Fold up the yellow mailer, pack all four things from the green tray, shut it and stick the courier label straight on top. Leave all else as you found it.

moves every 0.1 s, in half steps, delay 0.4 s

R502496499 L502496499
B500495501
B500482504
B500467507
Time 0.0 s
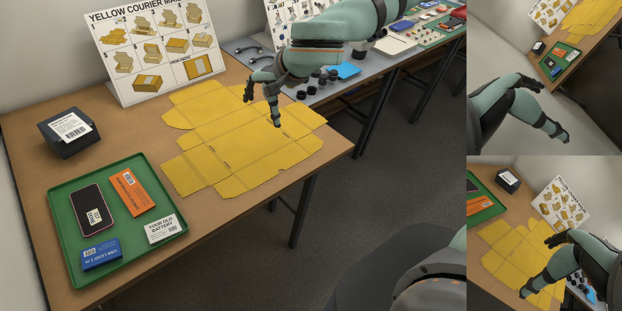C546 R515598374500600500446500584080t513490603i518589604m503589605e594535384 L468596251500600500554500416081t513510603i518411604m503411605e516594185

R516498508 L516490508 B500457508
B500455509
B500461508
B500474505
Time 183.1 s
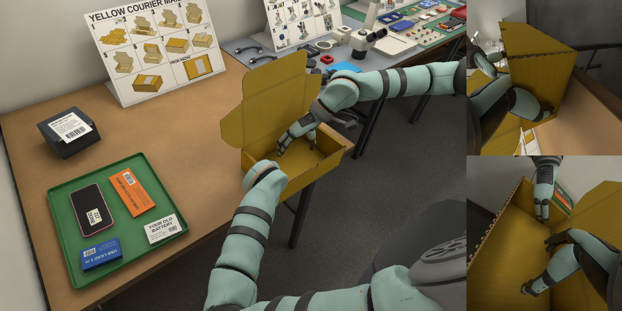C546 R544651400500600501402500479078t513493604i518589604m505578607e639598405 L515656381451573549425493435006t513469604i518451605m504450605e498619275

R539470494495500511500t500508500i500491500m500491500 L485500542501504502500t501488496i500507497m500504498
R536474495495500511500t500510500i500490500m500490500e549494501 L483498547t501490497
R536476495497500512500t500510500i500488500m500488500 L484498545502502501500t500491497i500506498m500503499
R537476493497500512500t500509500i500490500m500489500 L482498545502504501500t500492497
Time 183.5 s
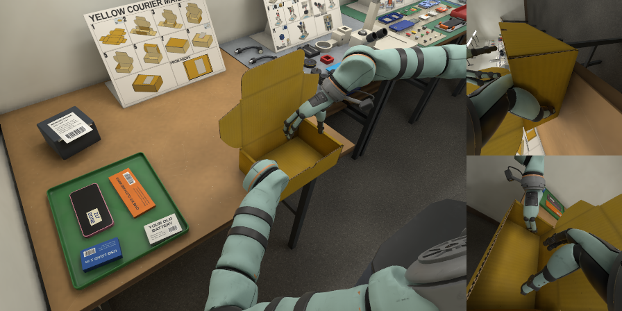C546 R549635399495600500402495478075t513495605i518583606m503583606e644591409 L513656382450571550425493434005t513469604i518451605m504450605e499620275

R529480493497500510500t500509500i500496500m500495500 L482498543t500493497i499505498m500502499
R516490496t500500499i500498500m500499500 L482500543501502502500
R505496497t501513499i500490499m500495499 L485500535t500494498e505492536
Rt500500499i500498500m500498500 L492502516t500491497i500506498m501503499e506500518
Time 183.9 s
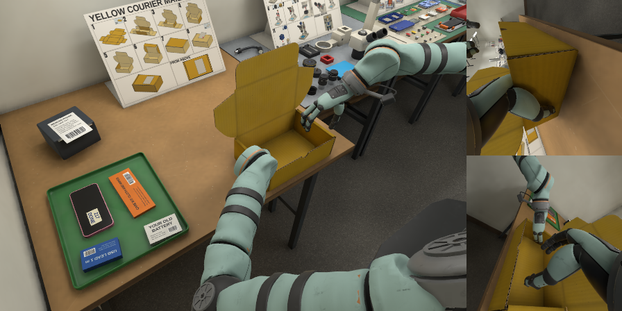C546 R556629398486599498403486479053t513505605i518570605m504571605e656590409 L510656392451571551423493436005t513469604i518451605m503450605e497616284

Rt500507499i500495499m500497499 L497506503t501486495i500509497m501504498e505504505
Rt499498500i500504500m500501500 L501508498t501485494m500505498e506504502
Le506506502
L501510498t501486495
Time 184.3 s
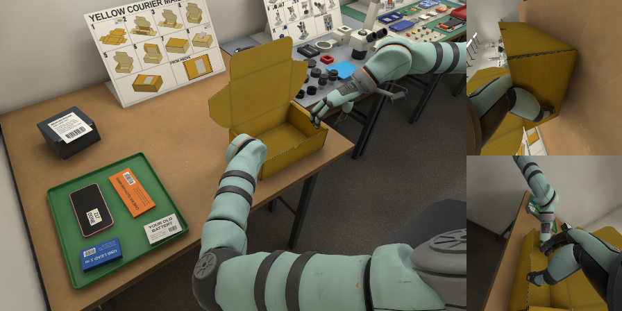C546 R559628398483599497404483479038t513513605i518563605m504566605e662589408 L506656401452570552422493437006t513469604i518451605m503450605e497613293

Lm500504499
L499508498t501487495i499508497m501503499
L499508498501500502500t501488496i499507498
Lt501490497i499506498m500502499
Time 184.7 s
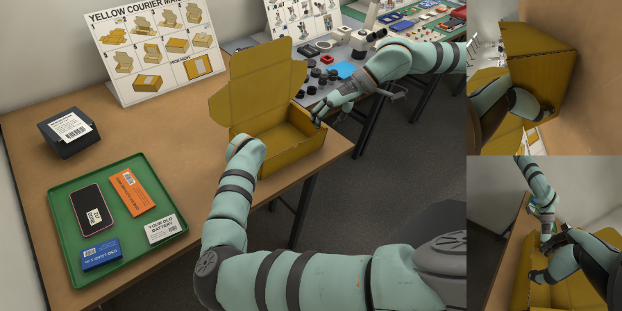C546 R559627398483599497404483479039t513514604i518565605m504565605e662589408 L506656401452571552422493437005t513469604i518452605m503451604e497613294

Lt501491497i499505498m500502499
Lt501492497
Li500504499m500501500
R498500499
Lt502489496i500506498m500502499
R498498499 Li499507497m500503499
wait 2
Lt502487496
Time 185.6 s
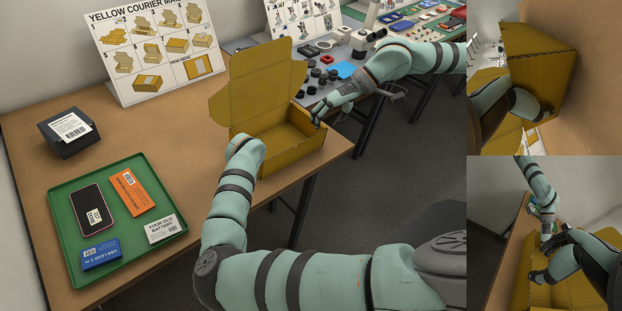C546 R559628398483599497404483479040t512513604i518566605m504566605e661590408 L506656401452571552422493438006t513469604i518451605m503450605e497612294

R497496497499498502500 Lt502487495i500508497
R487488493496494507500e491498502
R477476486494492515500e491496502
R464460478491488525500e487498503
R453444473489486534500e482498504 Lt502488496i500507498
R445428475489488543500e478496505
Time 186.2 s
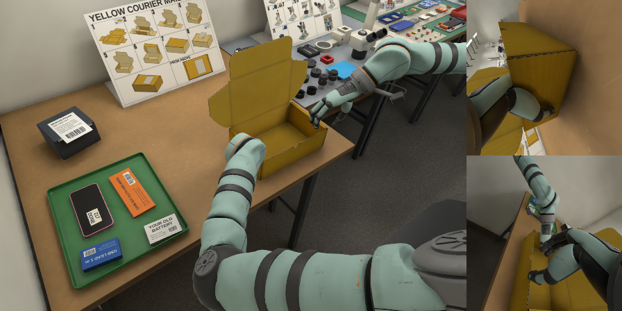C546 R558627397482598496404481478040t512513604i518566605m504566605e661590408 L506656401452571552422493438005t513469604i517452605m503451605e497612294

R437412481487494550500e476494504
R434398491483500556500e472496503 Lt502489496i499506498
R434388505485510558500e470496503 Lt501490497m500502499
R435384526485522558500e466494503 Lt501491497i500505498
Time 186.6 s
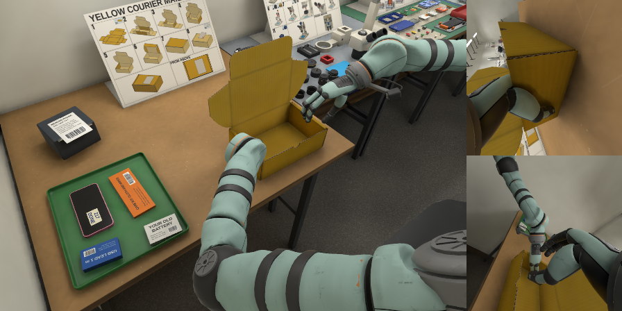C546 R549617392462592487413460471040t512513604i518566605m504566605e658589409 L506656401452571552422493438005t513469604i518452605m503451605e497612294

R438388546484534554500e464494503 Lt501492497m500501499
R447402567484546543500e463494500 Li500504499
R456420581484554531500e463492500
R465446592485560517500e463492500 Lt502488496i499507497m501503499
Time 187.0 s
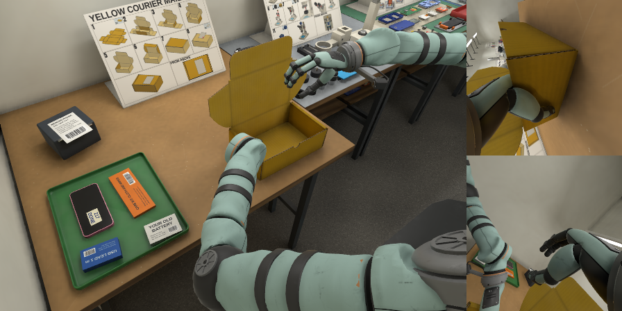C546 R533593392428567481436426480040t512513604i518566605m504566605e652586410 L506656401452571552422493438005t513469604i517451605m503451605e497612294

R475474593487560503500e463492499 Lt502486495i499509496
R486498585487558488500e465488499
R494516571488554476500e468486498 Lt502485495m500504499
R502530556490546468500e469488498 Lt502484494i500509497
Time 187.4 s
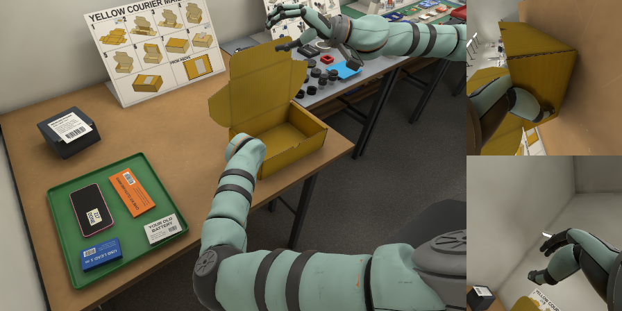C546 R522573408410543503457410509040t512513604i518566605m504566605e645583411 L506656401452571552422493438006t512469604i518451605m503450604e497612294

R508536541491536464500e474488497
R511538528491528464500e476488498 Lt502486495
R512532518492522469500e480488499 Lt502488495i500508497m500503499
R510524509495514474500e484492498 Lt502489496i500506498m500502499
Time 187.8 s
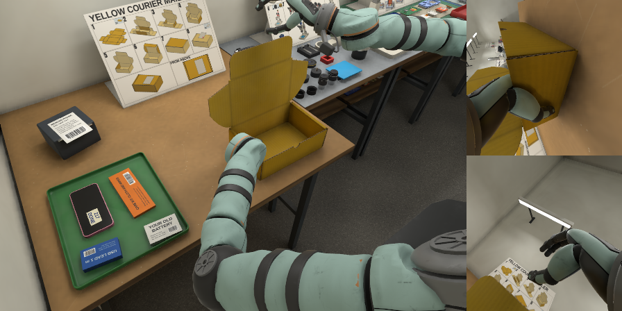C546 R519574427423554534456417534040t512513604i518566605m504566605e637580411 L506656401452571551422493438005t512469604i517452605m504451605e497612294

R507516504497508481500 Lt502491497i500505498
Lm500501499
hold
hold
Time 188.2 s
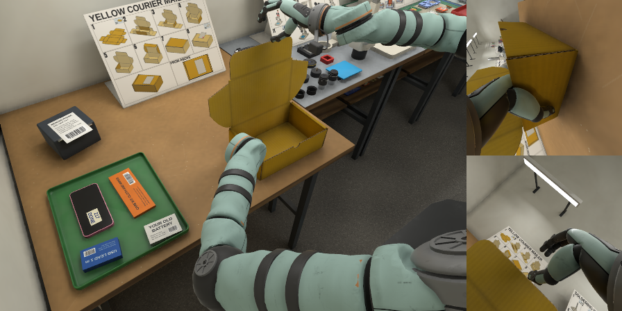C546 R522583433446573542446432549040t512513604i518566605m504566605e633578411 L506656401452571551422493437005t512469604i518452605m503451605e497612294

R502518499t500504500i500496500m500496500 Lt502489496i499506498m500502499
R503538497t501509499i500495500m500497500 Lt502487495i499507497m500503499
R503546497t500502500i500498500m500499500 Li499508497
R503542497501502498500t500504500i500496500m500495500 Lt502486495i500509497
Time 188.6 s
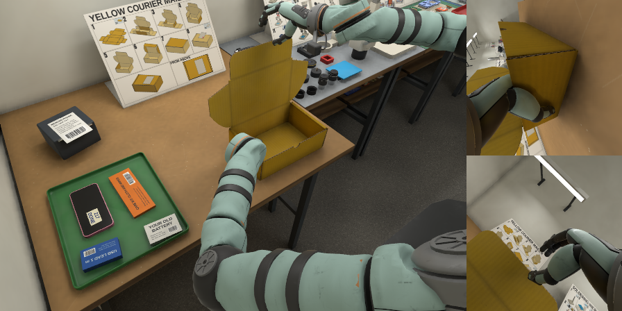C546 R523585433452576543443435551040t512513604i518566605m504566605e632577411 L506656401452571551422493437006t513469604i518451605m503450604e497612294

R503526497t500503500i500496500 Lt503485494m500504499
hold
Rt500504500i500496500m500495500 Lm500503499
Rt500503500i500496500m500496500 Lt502487495i499508497
